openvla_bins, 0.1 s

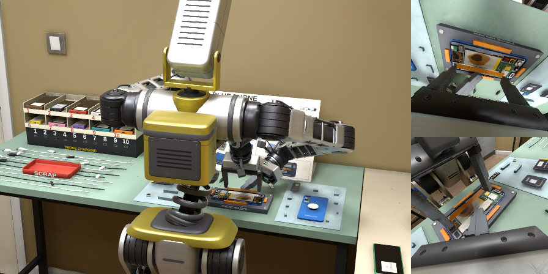R 132 170 1974, -73 61 -30, -56 -29 77, 0. L 122 158 1943, 8 77 63, -96 -10 25, 100. Base. Camera 871, 1 -94 -34

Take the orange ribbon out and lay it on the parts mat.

128 128 128 128 128 128 0 128 128 128 128 128 128 216 128 128 128
